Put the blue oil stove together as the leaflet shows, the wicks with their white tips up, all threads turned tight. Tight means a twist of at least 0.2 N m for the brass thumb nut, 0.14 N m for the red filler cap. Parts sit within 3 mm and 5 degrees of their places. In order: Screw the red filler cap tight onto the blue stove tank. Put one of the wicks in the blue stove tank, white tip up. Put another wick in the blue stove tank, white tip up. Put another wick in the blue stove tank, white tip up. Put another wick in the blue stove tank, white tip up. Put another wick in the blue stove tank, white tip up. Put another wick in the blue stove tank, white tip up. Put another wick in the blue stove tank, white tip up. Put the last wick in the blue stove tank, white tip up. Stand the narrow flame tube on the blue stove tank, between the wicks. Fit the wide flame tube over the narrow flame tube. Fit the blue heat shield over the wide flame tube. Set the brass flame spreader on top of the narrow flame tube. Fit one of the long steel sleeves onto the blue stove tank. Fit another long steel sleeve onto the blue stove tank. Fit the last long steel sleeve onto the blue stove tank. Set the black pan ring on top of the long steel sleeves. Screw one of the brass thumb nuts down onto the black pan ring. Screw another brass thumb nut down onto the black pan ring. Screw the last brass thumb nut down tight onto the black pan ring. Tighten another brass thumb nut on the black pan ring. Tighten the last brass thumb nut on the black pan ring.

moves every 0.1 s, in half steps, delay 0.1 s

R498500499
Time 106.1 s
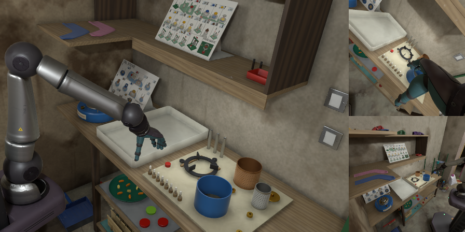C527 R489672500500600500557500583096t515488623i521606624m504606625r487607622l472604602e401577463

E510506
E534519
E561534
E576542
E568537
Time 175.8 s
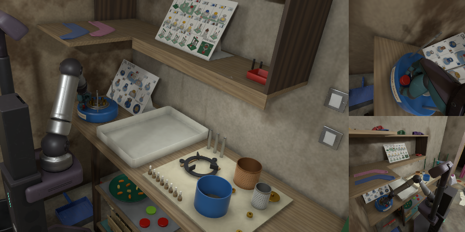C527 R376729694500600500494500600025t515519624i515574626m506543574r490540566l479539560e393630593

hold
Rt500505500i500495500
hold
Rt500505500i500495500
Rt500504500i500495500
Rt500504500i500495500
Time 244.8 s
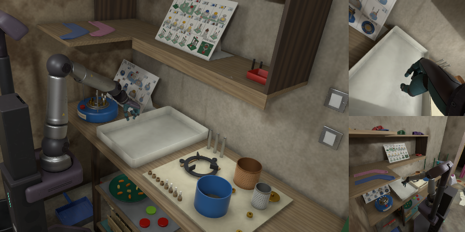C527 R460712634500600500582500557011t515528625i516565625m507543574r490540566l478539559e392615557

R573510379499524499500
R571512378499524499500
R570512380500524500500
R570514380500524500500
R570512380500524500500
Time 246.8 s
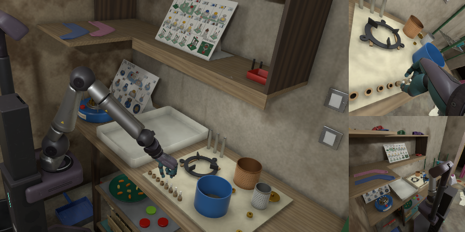C527 R513731538500600500600500502011t515528625i516565625m507543574r490540566l478539559e420620540

hold
hold
hold
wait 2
R499498501
R497498503
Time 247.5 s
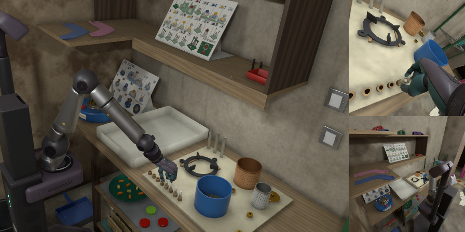C527 R513735537500600500600500502011t515528625i516565625m507543574r490540566l478539559e423622538

hold
hold
R497500500
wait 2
R497498497
hold
R498498496
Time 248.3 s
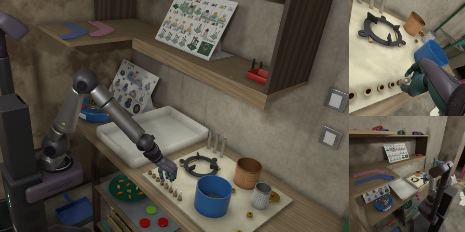C527 R513735538500600500600500502011t515528625i516565625m507543574r490540566l478539559e423621539

hold
R499500499
hold
hold
Rt500505500i500496500
hold
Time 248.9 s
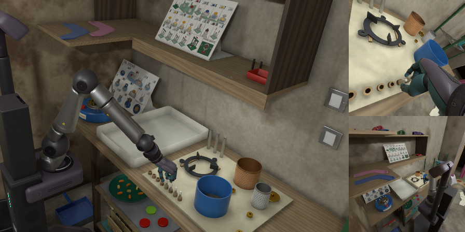C527 R513735537500600500600500502011t515529625i516565625m507543574r490540566l478539559e423621538

Rt500505500i500496500
Rt499505500i500496500
Rt499505500i500496500
Rt500505500i501495500
Rt500505500i500495500
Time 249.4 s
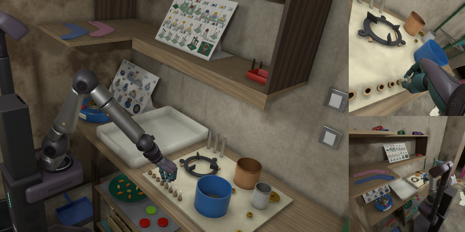C527 R513735537500600500600500502000t515536625i516559626m507543574r490540566l478539559e423621538

Rt501504499i501496499
Rt501508497i501493497m500500498r500500498l501500498
Rt502512495i502489495m500500497r500500497
R499488499m500500497r500500497l501501497
R499470499t501512496i502489496m500500497r500500497
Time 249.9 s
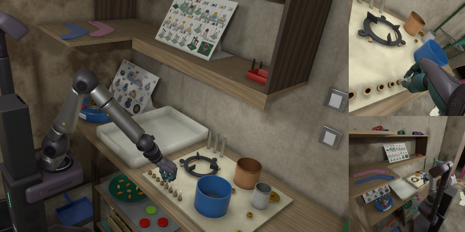C527 R513735537500600500600500502000t515538624i516557625m507544572r490540564l479539557e423621538

R496454507500498500500m500500497r500500497l500500498
R491450522500496500500m500500497r500500497l500500498
R481452548500492500500
R468452579499486501500m500500497r500501497l500501498
R459454604500482500500
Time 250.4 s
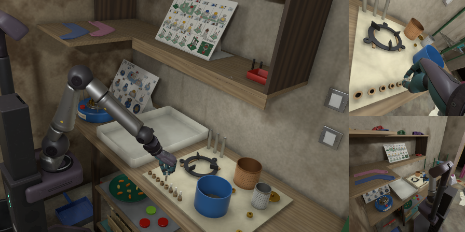C527 R511727542500600500600500505000t515538624i516557625m507544568r490540560l479540554e417619542

R450456617500480500500t502512496m500500497r500501498l500501498
R447460620500480500500
R443464621500478500500m500501497r499501498l500501498
R442466623500476500500
R440468621500474500500
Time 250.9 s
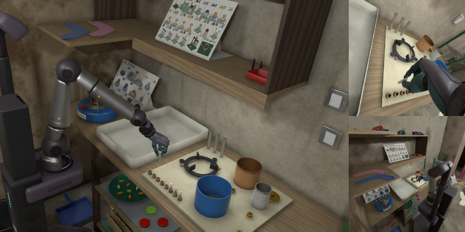C527 R500718567500600500598500520000t515538624i516557625m507545563r490542556l478542551e404615549

R439470620500472500500
R436470620501472501500
R433472618501472501500
R430472618501470501500
R430474618500470500500
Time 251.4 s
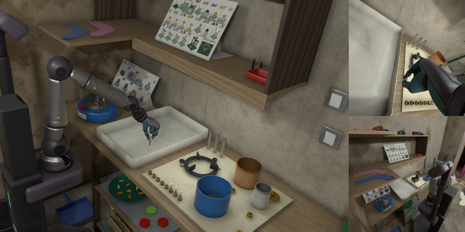C527 R487712593500600500592500539000t515538624i516557625m507545563r490542556l478542551e395614548

R429474616500468500500
R429476616500468500500
R427476615501468501500
R426478614501468501500
R424478612501468501500
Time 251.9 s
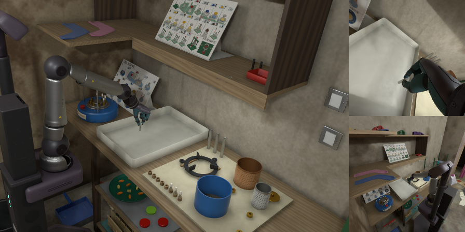C527 R472707619500600499580500560000t515538624i516557625m507545563r490542556l478542551e392614548

R421478612500468500500
R420478611500468500500
R418478610501468501500
R417480608501468501500
R415482607501468501500
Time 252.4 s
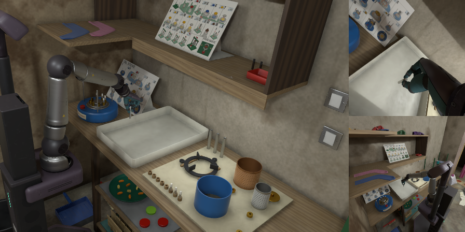C527 R455702643500600499564501577000t515538624i516557625m507545563r490542556l478542551e394614553

R414484608501468499500
R414484606503468500500
R412484604501468501500
R411484603501470501500
R410486602500470500500e504518561
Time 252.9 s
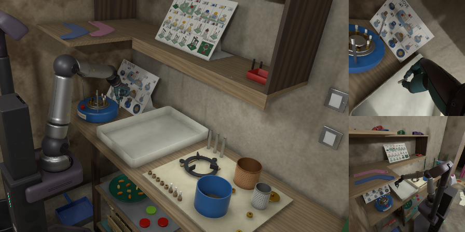C527 R436699667500600499544501590000t515538624i516557625m507545563r490542556l478542551e397616562

R408488600500470500500
R405490600501472501500
R405494597501472501500
R404496596503474500500
R402500595503474500500
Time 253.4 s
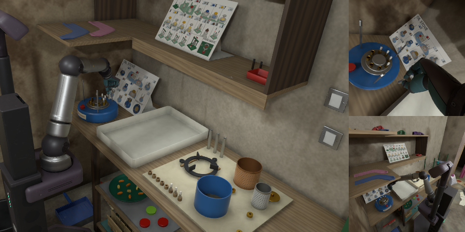C527 R416697689500600499524501597000t515538624i516557625m507545563r490542556l478542551e398621576

R399502595503476500500
R399510592500476500500
R398518588500478500500t503512496r500501500
R406532579500480500500
R419544564501484501500
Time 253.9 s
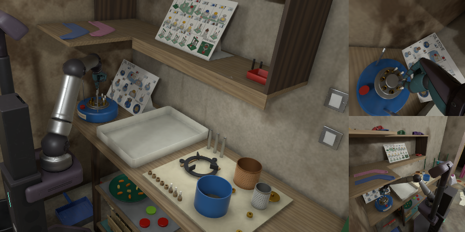C527 R395699709500600499506501600000t515538624i516557625m507545563r490542556l478542551e397630593

R441552544503488500500
R466556523503492500500
R485546508
R497528500
hold
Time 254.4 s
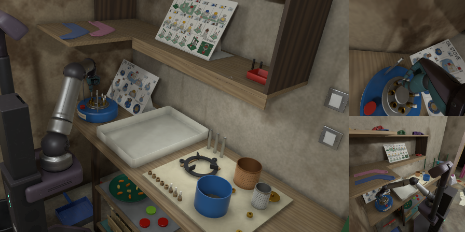C527 R385710717500600500499500600000t516538624i516557625m507545563r490543556l478542551e394639603

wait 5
R501496496
hold
hold
hold
hold
R501500496
R503504497
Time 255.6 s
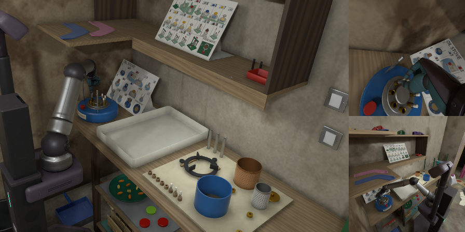C527 R385711717500600500499500600000t516538624i516557625m507545563r490543556l478542551e394639603

R503508497
R500510497
R500510497
R500510497500498500500
R500510497
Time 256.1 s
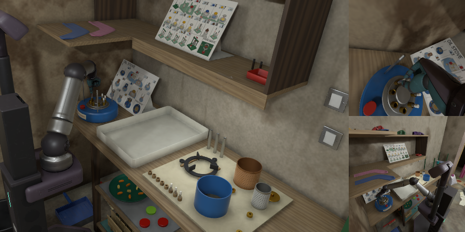C527 R386713717500600500499500600000t516538624i516557625m507545563r490543556l478542551e394639603

R500510497
R500510497
R500510497
R500510497
R500510497
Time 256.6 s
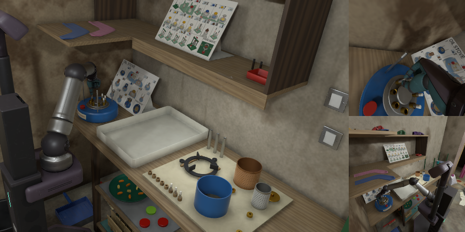C527 R386715717500600500498500600000t516538624i516557625m507545563r490543556l478542551e395640604

R500510497
R500510497
hold
hold
hold
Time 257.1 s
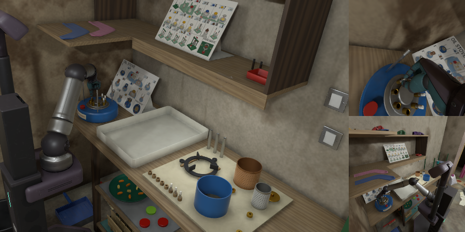C527 R386718717500600500498500600000t516538624i516557625m507545563r490543556l478542551e395640605

hold
Rt501506498i501494498
Rt499500500i500499500
Rt500498500i500502500
Rt500496500i499504500
Rt500492500i499508500m500500502r500499502l500499501
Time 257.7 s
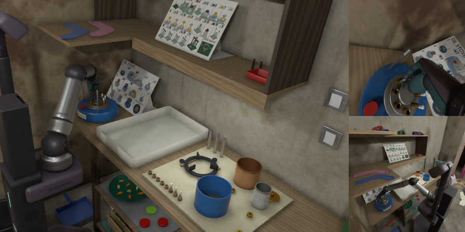C527 R386718717500600500498500600001t515536625i516559625m507545563r490543556l478542551e395640605

Rm500497504r500497503l501497503
Ri500503500m500500505r500498506l500499504
Rm500500504r500499504l500499503
R501488496m499502505l501500505
R503470494500502500500m499500506r500500502
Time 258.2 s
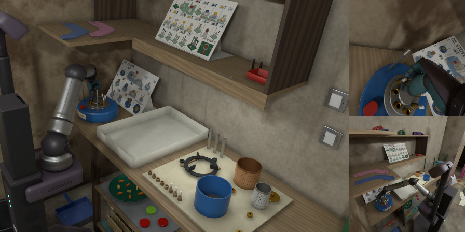C527 R386718717500600500498500600011t515528625i516566625m507544568r490540562l478540555e395640605

R516458488500504500500r500500502l501500504
R539458476500508500500i499500500r500500502l500500502
R569466457500512500500m500500501r500500502
R592472441500516500500r500500502
R607480427500518500500
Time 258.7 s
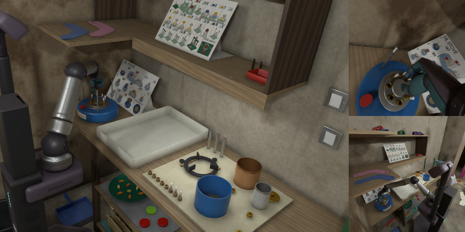C527 R393711713500600500503500600012t515528625i515566625m506544574r490540565l479539559e396636600

R611486420500520500500
R610490416500522500500
R608492412500524500500
R607492410500526500500
R606494408500526500500
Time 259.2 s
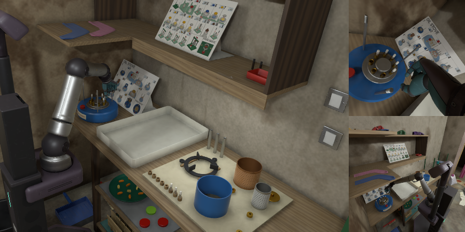C527 R417708696500600500519500598012t515528625i515566625m506544574r490540566l479539560e402627587

R604496405500528500500
R602498404500528500500
R599500401499530499500
R598500400499530499500
R593500398500530500500
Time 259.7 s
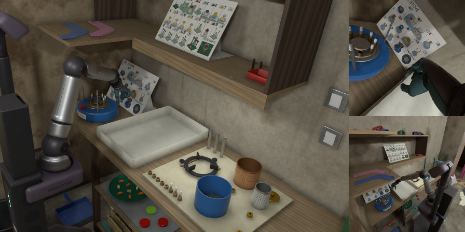C527 R439708676500600500539500592012t515528625i515566625m506544574r490540566l479539560e403621574

R593502396500530500500
R592502394500532500500
R589504391500532500500
R586504392500532500500
R584504390500532500500
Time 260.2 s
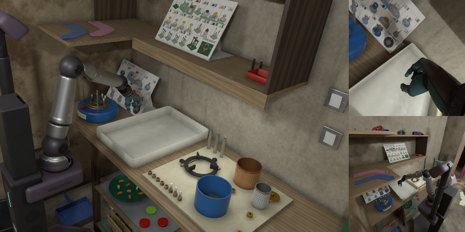C527 R459709654500600500559500581012t515528625i515566625m506544574r490540566l479539560e402618564

R583504389499532499500
R580506386497534500500
R577506383499534499500
R576506382500532500500
R574506381500532500500
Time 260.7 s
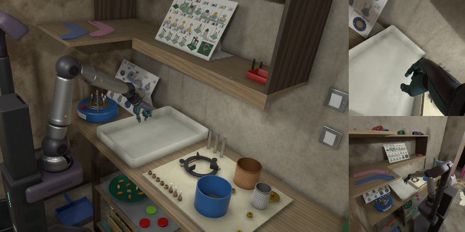C527 R476710630500600500577500564012t515528625i515566625m506544574r490540566l479539560e400616558

R573508379500532500500
R568510378500532500500
R566510378500532500500
R564510377499532499500
R563512376499530499500
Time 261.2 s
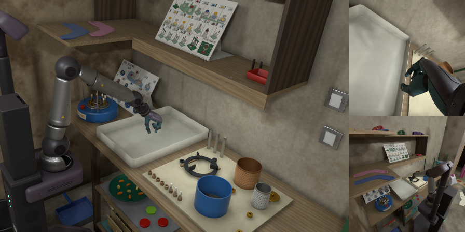C527 R492712605500600500590500544012t515528625i515566625m506544574r490540566l479539560e401615554

R561512374499530499500
R557514373500530500500
R554514373500530500500
R551516370500528500500
R548518371500526500500
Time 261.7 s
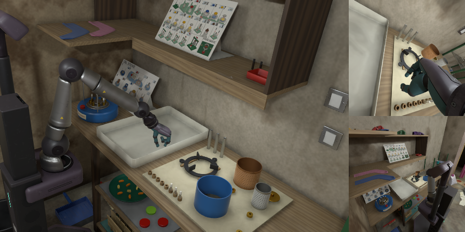C527 R504716578500600500597500523012t515528625i515566625m506544574r490540566l479539560e405616552

R545520371500526500500
R541524369499524499500
R538526370499524499500
R534532371499522499500
R530538373500520500500
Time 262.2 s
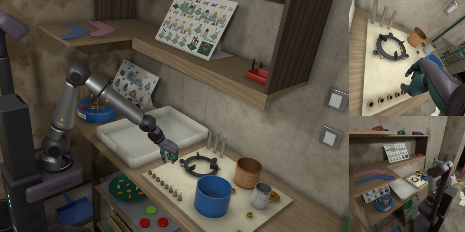C527 R514721550500600500600500504012t515528625i515566625m506544574r490540566l479539560e413618548

R522546390500518500500
R515550419500514500500
R508552453
R502550477499504499500
R498540493
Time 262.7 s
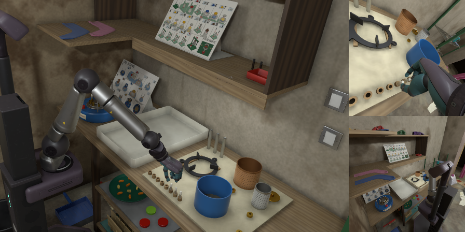C527 R518731532499600500600501494012t515528625i515566625m506544574r490540566l479539560e424622541

hold
hold
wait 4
R497500500
R496500502
hold
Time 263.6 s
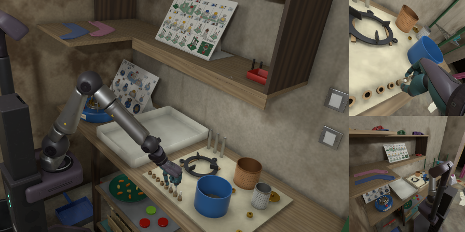C527 R518735531500600500600500493012t515528625i515566625m506544574r490540566l479539560e427623539

hold
hold
Rt500506500i500495500
hold
Rt500506500i501495500
Rt500505500i501495500
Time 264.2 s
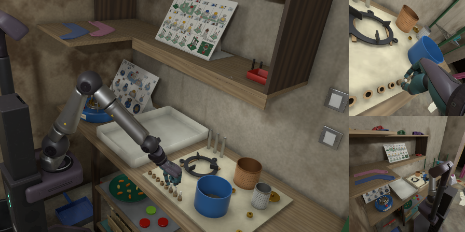C527 R518735531500600500600500493005t515533625i515562626m506544574r490540566l479539560e427623539

Rt500505500i501495500
Rt500505500i500495500
Rt500502499i500498499
Rt501506497i501494497m500500499r500500499l500500499
Rt501510496i502490496m500500497r500500497l501500497
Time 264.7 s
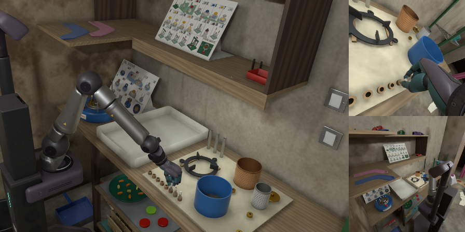C527 R518735531500600500600500493000t515537625i516558626m506544574r490540566l479539560e426623539

Rt501512496i502489496
R499496499m500500497r500500497l501501497
R499480499m500500497r500500497
R499462501t501509497i501491497m500500497l500500498
R496448516500498500500t501505499i501495499m500500497r500500497l500500498
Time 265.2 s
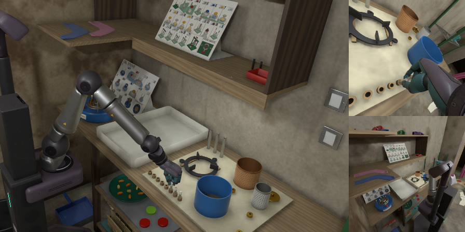C527 R518734531500600500600500493000t515538624i516557625m506544569r490540561l479540555e426623540

R494444533500494500500t500504499i500496499m500500497r500501498l500500498
R489440563500490500500l500501499
R484436588500484500500t501505498r500502500
R476436611500480500500
R473440619500478500500
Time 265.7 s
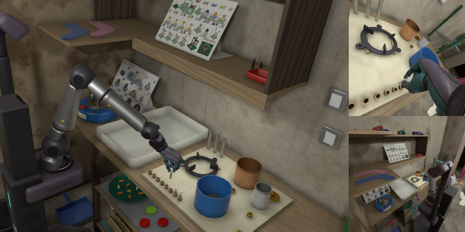C527 R516721543500600500600500500000t515537624i516557625m506544566r490541559l478541553e418619545

R467444622500478500500
R464446622501478501500
R460448621501476501500
R457452621500474500500
R451454621500472500500
